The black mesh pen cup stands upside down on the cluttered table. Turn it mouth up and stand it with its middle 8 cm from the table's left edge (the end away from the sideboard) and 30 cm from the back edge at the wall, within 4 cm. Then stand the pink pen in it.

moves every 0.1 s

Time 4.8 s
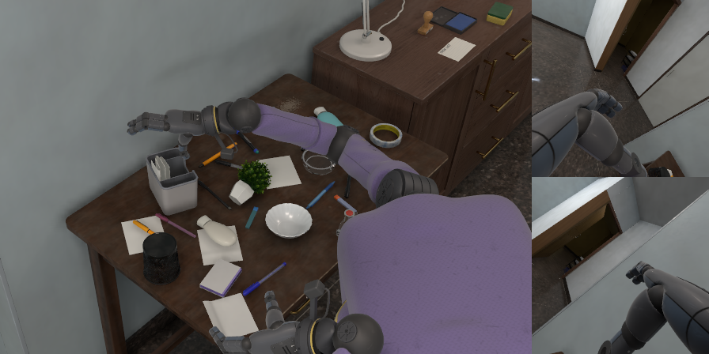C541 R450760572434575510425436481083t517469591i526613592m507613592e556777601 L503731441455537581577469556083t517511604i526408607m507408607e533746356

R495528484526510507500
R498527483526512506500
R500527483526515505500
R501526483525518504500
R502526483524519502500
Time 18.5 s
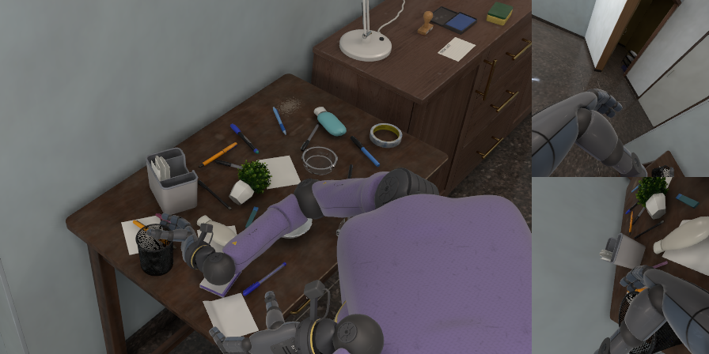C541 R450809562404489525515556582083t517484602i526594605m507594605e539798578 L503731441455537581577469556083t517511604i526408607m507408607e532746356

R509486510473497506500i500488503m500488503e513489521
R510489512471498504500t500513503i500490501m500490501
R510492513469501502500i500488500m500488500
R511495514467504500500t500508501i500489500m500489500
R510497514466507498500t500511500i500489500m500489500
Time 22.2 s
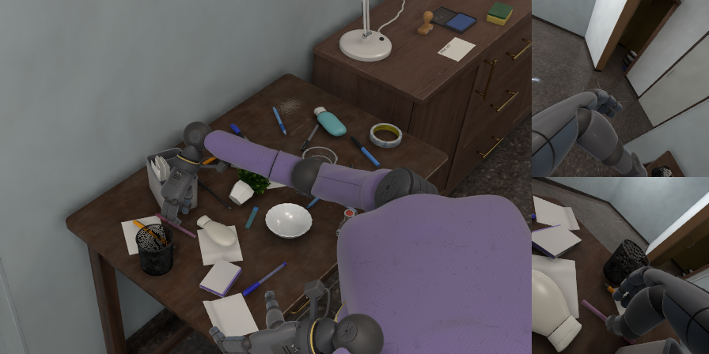C541 R459825587501600500444500417024t517520606i526560606m507560606e538787586 L503731441455537581577469556083t517511604i526408607m507408607e532746356

Re503487510
Re502487509
Re501487508
Re501487507
Re500487506
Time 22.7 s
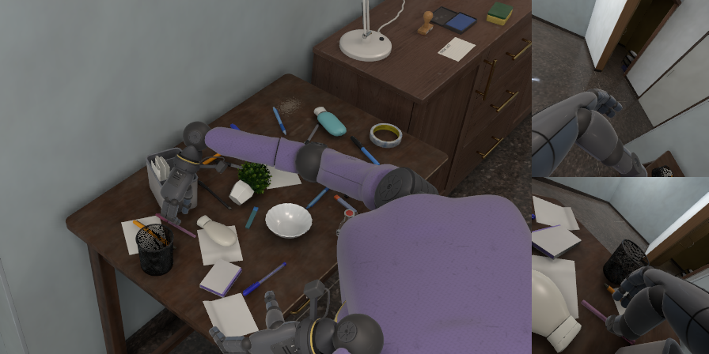C541 R459825587501600500444500417024t517520606i526560606m507560606e540780591 L503731441455537581577469556083t517511604i526408607m507408607e532746356

Re499488505
Re499488504
R501498498e499488503
Re498488503
Re497489502
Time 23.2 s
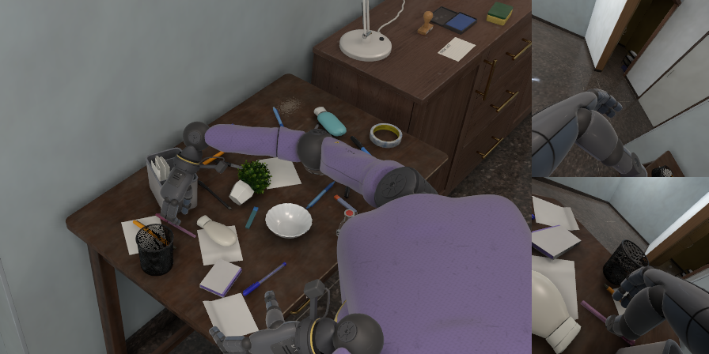C541 R459825586501600500444500417024t517520606i526560606m507560606e541773595 L503731441455537581577469556083t517511604i526408607m507408607e533746356

Re497489502
hold
hold
hold
hold
R502503500500499500500t500503500i500499500
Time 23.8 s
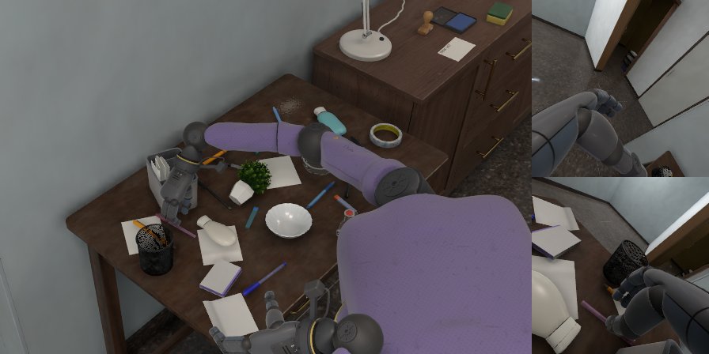C541 R459825587500600500444500417024t517520606i526560606m507560606e541770596 L503731441455537581577469556083t517511604i526408607m507408607e532746356

R503508500500498501500t500506499i500496499m500498500
R503513499t500502500i500499500m500499500
R502514499500499500500t500505499i500496499m500498500
R501514499t499498500i500500501m500500501
R501512499
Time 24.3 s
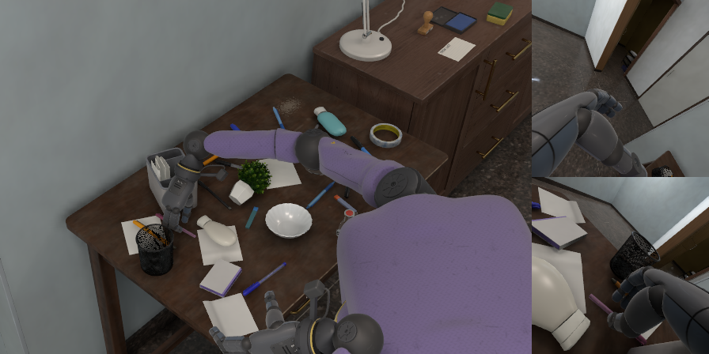C541 R460832587500600500446500416018t517524605i526558606m507558606e539773594 L503731441455537581577469556083t517511604i526408607m507408607e532746356

R502510499i500501500m500501500
R502507499
R501503499
hold
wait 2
R501499500
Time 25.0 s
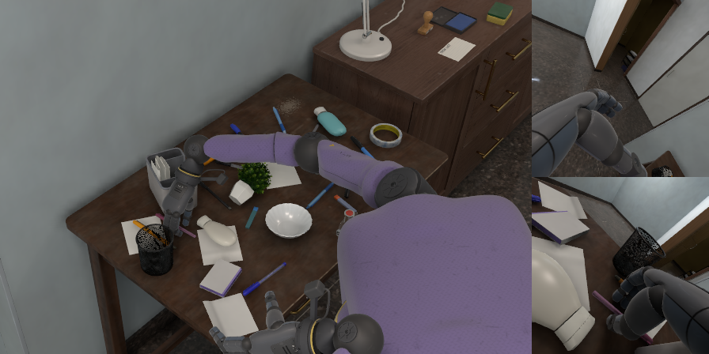C541 R460835587500600500446500416021t517522605i526558606m507558606e539775593 L503731441455537581577469556083t517511604i526408607m507408607e532746356

R501498500t500505500i500496500m500496500
hold
R502498499i500496500m500496500
Rt500504500i500496500m500496500
Rt500504500i500496500m500496500
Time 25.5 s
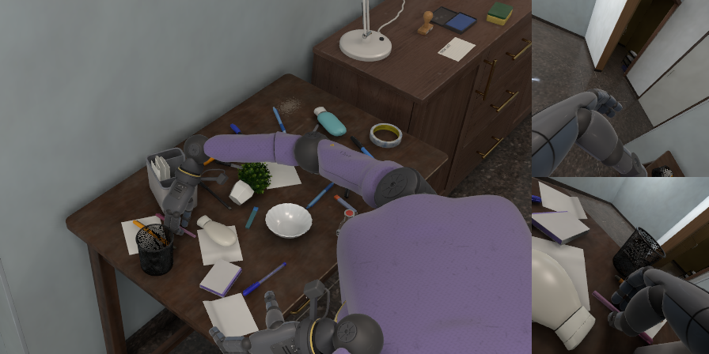C541 R460835587500600500446500416011t517527605i526553606m507553606e539775593 L503731441455537581577469556083t517511604i526408607m507408607e532746356

Ri500496500m500496500
Rt500504500i500496500m500496500
Rt500504500i500496500m500496500
Rt500504500i500496500m500496500
Rt500499500i500498500m500496500
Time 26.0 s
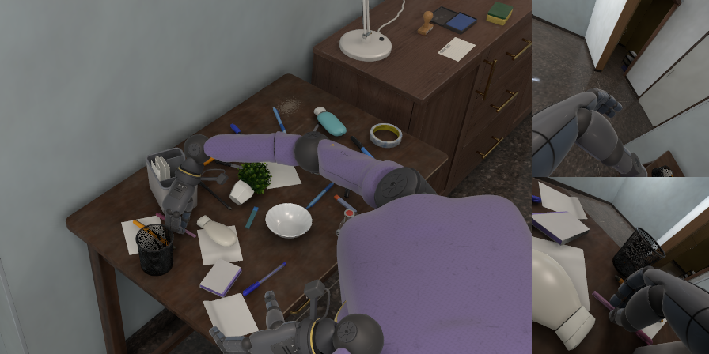C541 R460835587500600500446500416002t517531606i526548607m507548607e539775593 L503731441455537581577469556083t517511604i526408607m507408607e532746356

Rt500501500i500500499m500501500
Ri500501500m500501500
hold
Rt500502499
hold
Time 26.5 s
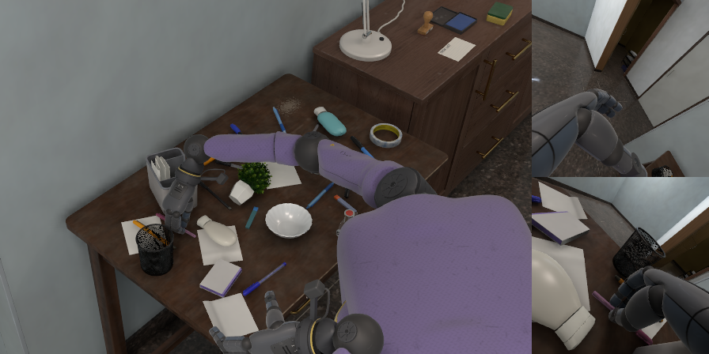C541 R460835587500600500446500416002t517531606i526549607m507549607e539775593 L503731441455537581577469556083t517511604i526408607m507408607e532746356

Ri500499500
R501498499
hold
hold
R503498496501505501500
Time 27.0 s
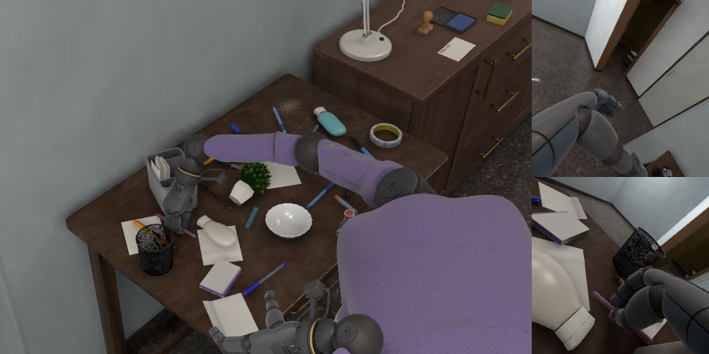C541 R460835587500600500446500416002t517531605i526549607m507549607e539775593 L503731441455537581577469556083t517511604i526408607m507408607e532746356

R505498491501511501500
R507498488500515500500
R507498487499516500500
R507498486500517500500
R508498485500517500500
